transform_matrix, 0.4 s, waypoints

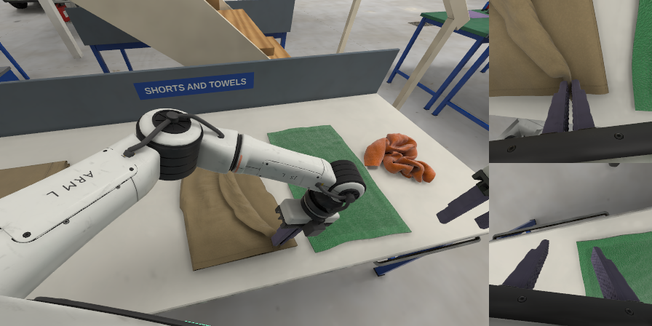R 420 -448 945, 0 -1 -100, 0 100 -1, 70. L 355 -49 830, -12 32 -94, 33 -88 -34, 6. Base. Head 9 49. Camera 147 12 1365, 65 10 -75, 15 -99 0
right matrix: -1.000 0.002 0.001 0.420 0.002 1.000 -0.006 -0.448 -0.001 -0.006 -1.000 0.945; gripper: 0.070
left matrix: 0.938 0.326 -0.116 0.355 0.346 -0.881 0.322 -0.049 0.003 -0.342 -0.940 0.830; gripper: 0.006
base: 0.000 0.000 0.000
head: 0.152 0.851

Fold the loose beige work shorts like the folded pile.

right matrix: -1.000 0.002 0.001 0.420 0.002 1.000 -0.005 -0.448 -0.001 -0.005 -1.000 0.945
left matrix: 0.938 0.332 -0.098 0.357 0.346 -0.900 0.266 -0.055 0.000 -0.283 -0.959 0.833; gripper: 0.030
